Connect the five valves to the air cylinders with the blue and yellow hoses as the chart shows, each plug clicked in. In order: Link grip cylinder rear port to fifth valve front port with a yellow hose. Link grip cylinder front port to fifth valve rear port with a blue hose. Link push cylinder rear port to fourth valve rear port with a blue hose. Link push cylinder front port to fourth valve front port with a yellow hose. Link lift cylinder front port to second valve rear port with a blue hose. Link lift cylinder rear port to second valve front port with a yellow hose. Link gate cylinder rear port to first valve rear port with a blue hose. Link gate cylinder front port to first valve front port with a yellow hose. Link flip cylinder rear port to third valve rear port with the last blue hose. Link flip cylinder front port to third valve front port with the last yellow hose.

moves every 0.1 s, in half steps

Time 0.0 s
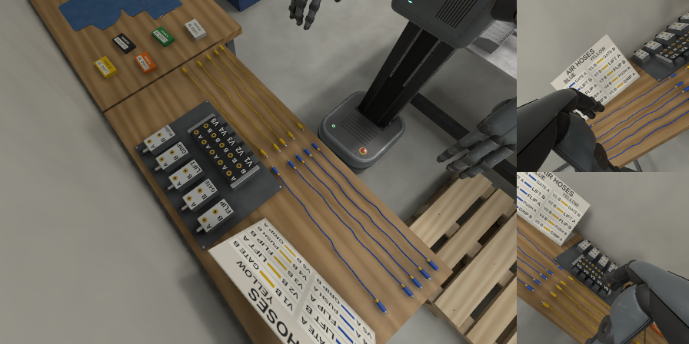C569 R529599392500600500425500434096t517487622i529606624m506607625r482607621e522594483 L595610306501600500575500566096t517513622i529394623m506393625r482393621e689613324

hold
Lm500502500
Lm500519499r501511502
Lm500544486r504542495
Li500501500m500556464r505564468
Lm500544457r504554450
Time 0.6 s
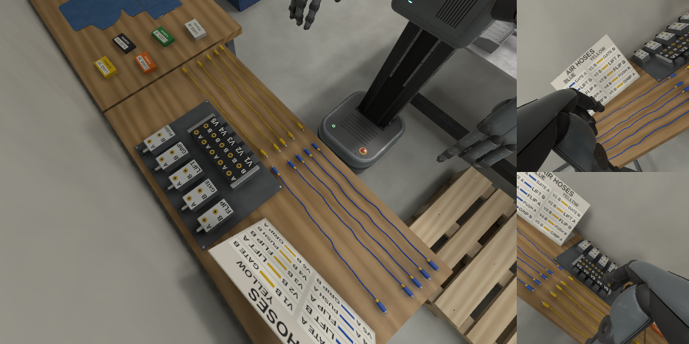C569 R529599392500600500425500434096t517487622i529606624m506607625r482607621e522594483 L595610306501600500575500566076t517513622i529395624m506445602r487447606e689613324

Lm500521467r501527455
hold
Lm500502493r500501492
Lm500500495r500500495
Rm500498500 Lr500499496
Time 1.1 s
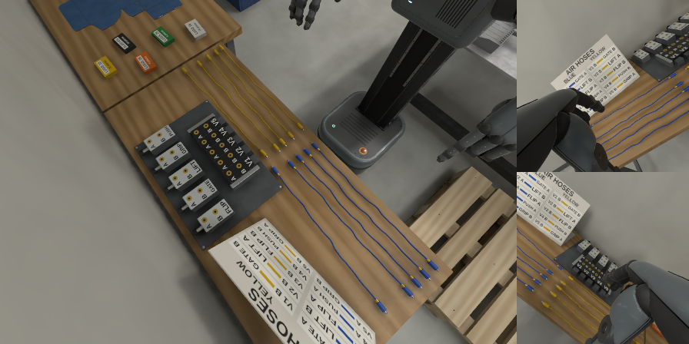C569 R529599392500600500425500434096t517487622i529606624m506607625r482607621e522594483 L595610306501600500575500566071t517513622i529395624m506457576r487461569e689613324

Rm500481499r501490501
Rm500456486r504458495
Ri500499500m500444464r505436468
Rm500456457r504446448
Rm500479467r501474452
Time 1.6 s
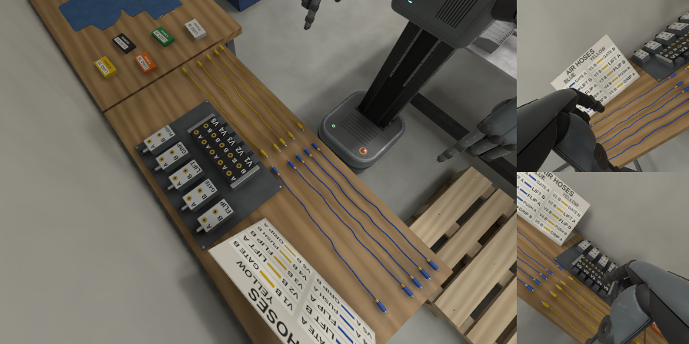C569 R529599392500600500425500434072t517487622i529605624m506546587r487541583e522594483 L595610306501600500575500566071t517513622i529395624m506456575r487460567e689613324

hold
Rm500498493r500500492
Ri500499501m500500495r500500497 Li500501501
R500498500t500506502i499489502 L500498500t500494502i499511502
R500496500t500511502i498483502 L500496500t500489502i498517502
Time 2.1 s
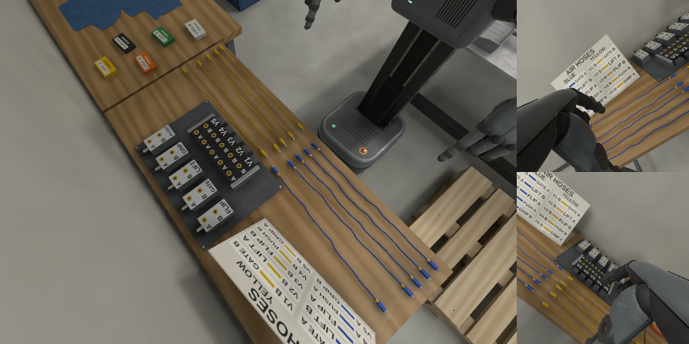C569 R529599392500600500425500434065t517489623i528599625m506544575r487540567e522594483 L595609306501600500575500566065t517511623i528401625m506456575r487460567e689613324

Rt500512502i499486501 Lt500488502i499514501
Rt500511500i499490499 Lt500489500i499510499
Rt500510499i499491499 Lt500490499i499509499
Rt500509500i499490500 Lt500491500i499510500
Rt500511500i499488500 Lt500489500i499512500
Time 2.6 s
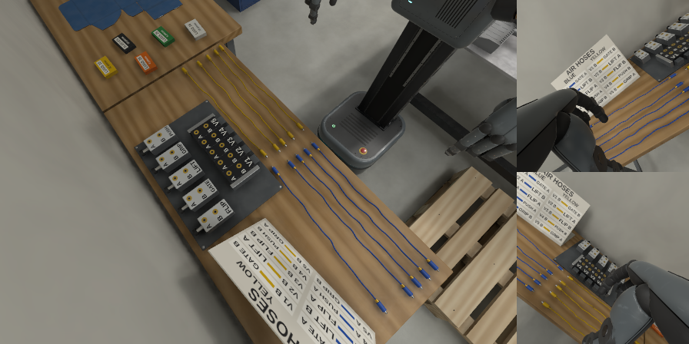C569 R529599392500600500425500434039t517507624i527580625m506544575r487540566e522593483 L595609306501600500575500566039t517493624i527420625m506456575r487460567e689612324

Rt500512500i499488500 Lt500488500i499512500
Ri499488500 Li499512500
Rt500508500i500495500 Lt500492500i500505500
R500498500t500508500i500495500 L500498500t500492500i500505500
R500488500t500509500i500497500e500490500 L500488500t500491500i500503500e500490500
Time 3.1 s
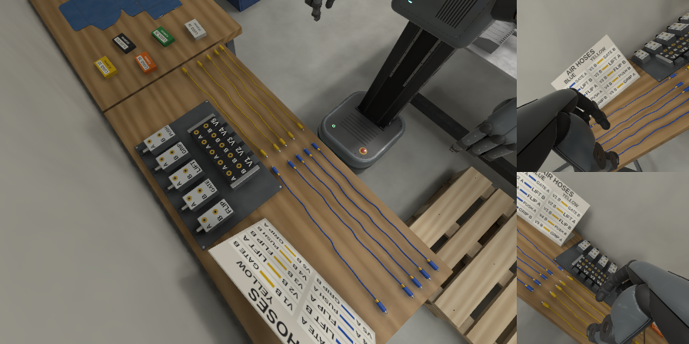C569 R529599392500600500425500434019t517520624i525568625m506544575r487540566e522593483 L595609306501600500575500566019t517480624i525432625m506456575r487460567e689612324

R500474500t500501499i500495499e500474500 L500474500t500499499i500505499e500474500
R500462502t501513497i499483495m500500498r500500498e500462500 L500462502t501487497i499517495m500500498r500500498e500462500
R502462501t500503500i500499500m500500501r500500501e500460502 L500462502t500497500i500501500m500500501r500500499e502460501
R502472501i500503501m500500501r500500501e500470502 L500472502i500497501m500500501e502472501
R500488500t500501500i500503501m500500501r500500501 Lt500499500i500498501m500500501
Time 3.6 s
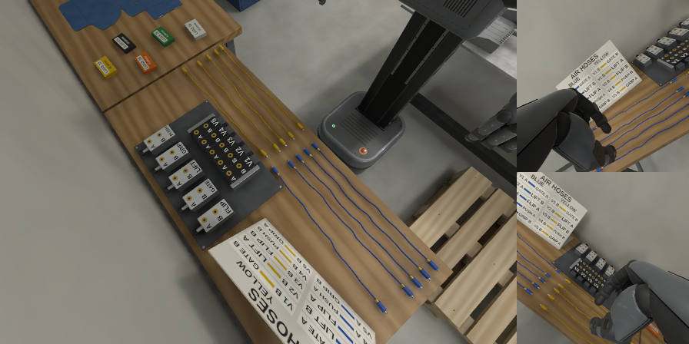C569 R530590392500600500425500434010t517527623i525563624m506544575r487540567e522585483 L595600307500600499575500566009t517473623i525437624m506456575r487460566e689604324

Rt499500501i500504501 Lt499500501i500496501r500500501
L500500498
hold
hold
B500500498
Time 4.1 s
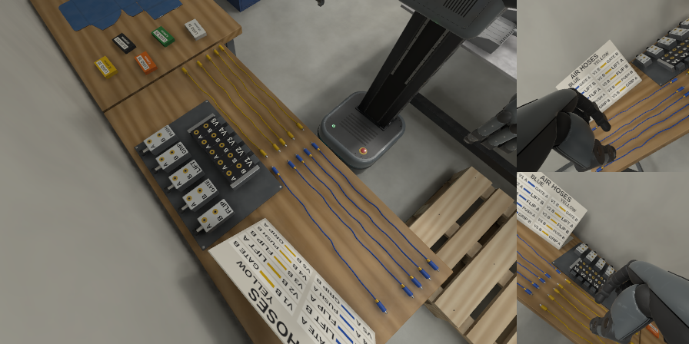C569 R529590392500600500425500434010t516528624i525565625m506544575r487540567e522585483 L595600306501600500575500566010t516472624i525435625m506456575r487460567e689604324

B500500492
B500500486
B500500486
B503500493
B512500498
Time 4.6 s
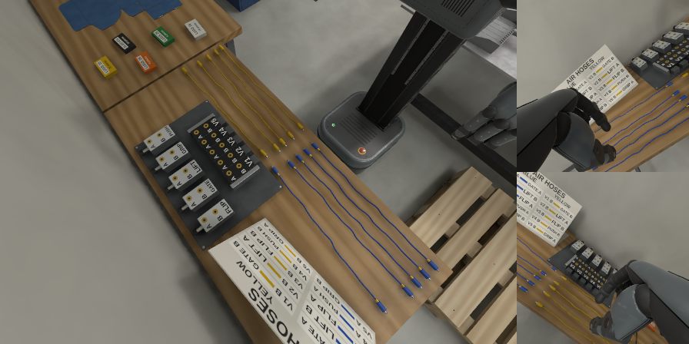C569 R527590396500600500423500436010t516528624i525565625m506544575r487540567e522585487 L590600308500600499577500564010t516472624i525435625m506456575r487460567e684604323

B526500500
B539500499
B549500498
B557500497
B562500496
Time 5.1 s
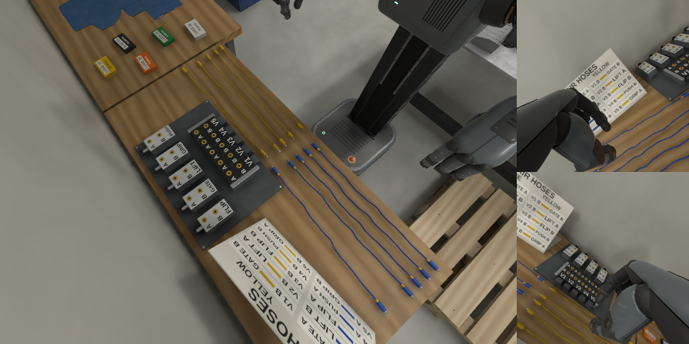C569 R508590381500600500423500437010t516528624i525565625m506544575r487540567e506585474 L570601293501600500577500563010t516472624i525435625m506456575r487460567e667604309

B562500495
B560500495
B555500496
B546500497
B535500498
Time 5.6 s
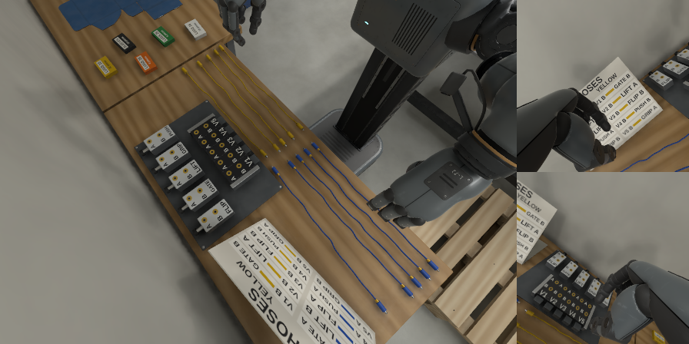C569 R484591364500600501422501438010t516528624i525565625m506544575r487540567e483585456 L545601275501600500578499562010t516472624i525435625m506456575r487460567e642604289

B522500499
hold
hold
hold
hold
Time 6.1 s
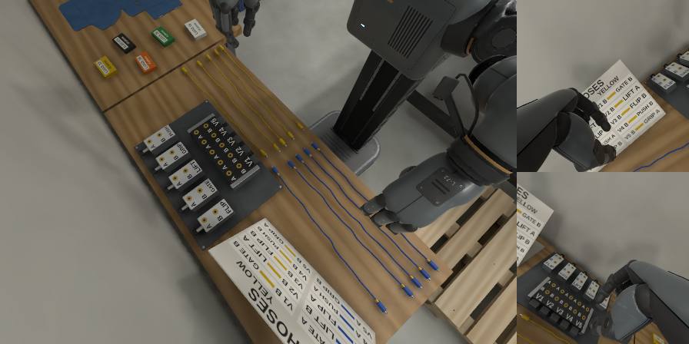C569 R482590363500600500422500438010t516528624i525565625m506544575r487540567e479585453 L543600274500600499578500562010t516472624i525435625m506456575r487460567e637604286

hold
hold
hold
hold
hold
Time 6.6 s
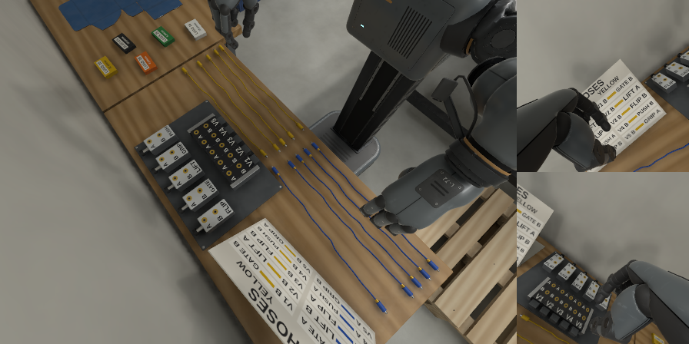C569 R482590362500600500422500438010t516528624i525565625m506544575r487540567e479585453 L543600273500600500578500562010t516472624i525435625m506456575r487460567e637604286

hold
hold
R501502498498500499500
R507504494494502493500
R512506489491504488500e501500504
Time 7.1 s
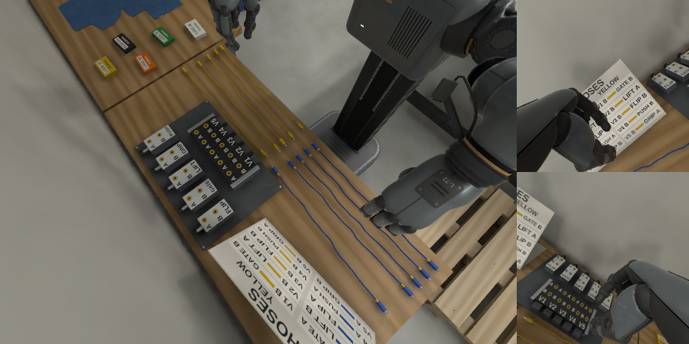C569 R483591361503600497421501438010t516528624i525565625m506544575r487540567e479585453 L543600273501600500578500562010t516472624i525435625m506456575r487460567e637604286

R515510480485506481500e501502512
R520514474479508474500e501508514
R526516471473512468500e502510518
R531512467469516458500e503510522
R536506464466520449500e504510524
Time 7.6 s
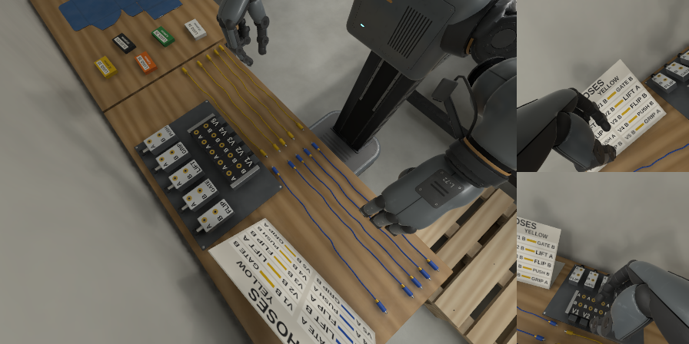C569 R491594353531591474417512446010t516528624i525565625m506544575r487540567e479587457 L543600273501600500578500562010t516472624i525435625m506456575r487460567e637604286

R538500462464524439500e505514528
R535494460463530427500e506514525
R529484462462534417500e508514531
R520474464462540408500e510512531
R504464466464546398500e511512534
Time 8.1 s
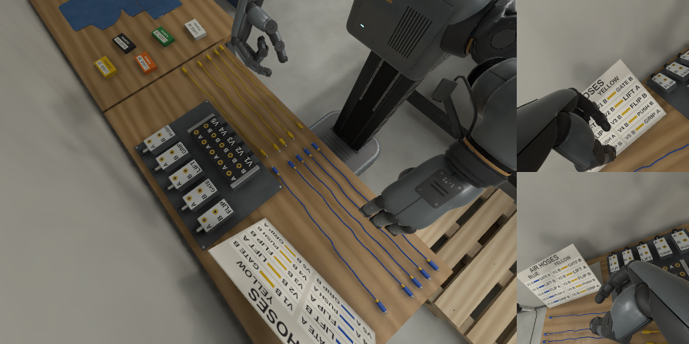C569 R500588341565538434428557461010t516528624i525565625m506544575r487540567e481590464 L543601273501600500578500562010t516472624i525435625m506456575r487460567e637604286

R482458471468552389500e512508532
R455458478470556380500e514508538
R428464485470560373500e514512538
R401474498469562370500e517510533
R375490513468564366500e518506539
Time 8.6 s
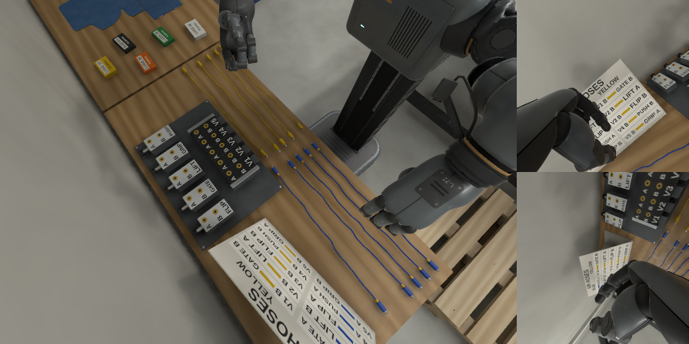C569 R480576336514461409501592460010t516528624i525565625m506544575r487540567e485592473 L543601273500600500578500562010t516472624i525435625m506456575r487460567e637604286

R357512528468568364500e518506537
R344538546466570366500e519504532
R341562565463572369500e520500532
R344586585460576376500e520494530
R359602602458578385500e519494526
